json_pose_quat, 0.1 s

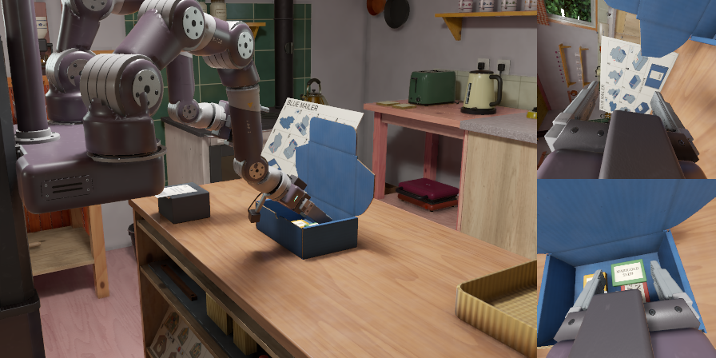R 546 -30 66, 76 -1 -65, -2 -100 -1, 82. L 527 216 245, 95 5 -30, -30 0 -95, 94. Base. Camera -184 -1110 516, 47 84 -26, 87 -49 -1
{"right": {"position": [0.546, -0.030, 0.066], "rotation": [0.002, 0.909, -0.013, 0.417], "gripper": 0.082}, "left": {"position": [0.527, 0.216, 0.245], "rotation": [0.431, -0.580, 0.561, -0.404], "gripper": 0.094}, "base": [0.000, 0.000, 0.000]}

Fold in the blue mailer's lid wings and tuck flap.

{"right": {"position": [0.531, -0.045, 0.108], "rotation": [0.004, 0.910, 0.015, 0.414]}, "left": {"position": [0.526, 0.216, 0.245], "rotation": [0.432, -0.580, 0.561, -0.403]}}
